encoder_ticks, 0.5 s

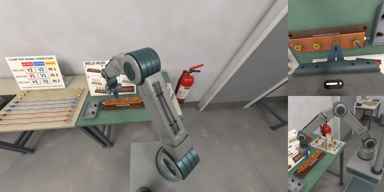R joints -33 36 7 92 -5 52 40, 496 341 99, 0 0 -100, -2 100 0, 5. Torso joints 496. Base. Head -2 50. Camera 1 147 678, 65 -3 -76, -4 -100 0
1668,2457,2123,3095,1991,2642,2508,5,496,0,0,2048,2020,2613

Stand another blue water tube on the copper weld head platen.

1666,2458,2121,3093,1989,2645,2511,20,496,0,0,2048,2021,2613
